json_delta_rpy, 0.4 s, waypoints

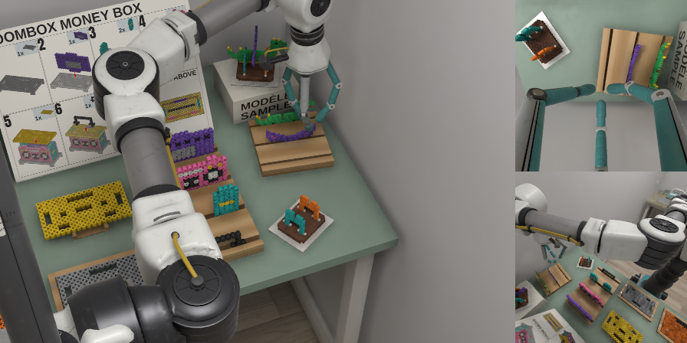R 521 -586 914, -6 -6 -100, 84 -55 -2, 20, tips 0 -16 199, 14 8 199, -14 8 199. Base. Camera -527 -46 2101, 61 -25 -75, -37 -93 1

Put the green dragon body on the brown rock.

{"arm": {"position": {"x": 113.5, "y": -36.4, "z": -39.8}, "rotation": {"roll": -1.8, "pitch": -0.2, "yaw": 23.4}, "thumb": {"thumb_x": 0.0, "thumb_y": -0.1, "thumb_z": 0.0}, "index": {"index_x": 0.1, "index_y": 0.3, "index_z": 0.0}, "middle": {"middle_x": 0.2, "middle_y": 0.4, "middle_z": -0.1}}, "base": {"forward": 0.2, "left": 0.2, "turn_left": 0.0}}
